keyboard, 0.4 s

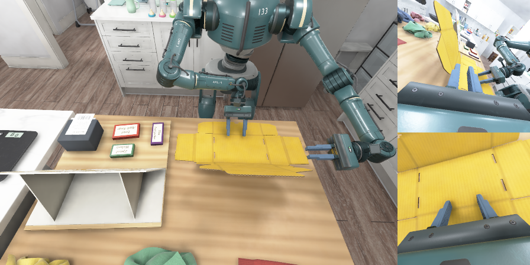R 176 642 527, -1 74 -67, -100 0 2, 59. L 378 512 342, -100 9 3, 0 -25 97, 18. Base. Camera 660, 1 77 64, 100 -2 0

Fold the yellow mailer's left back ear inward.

L> d5 f11 s5 i15 q10 l7 x18
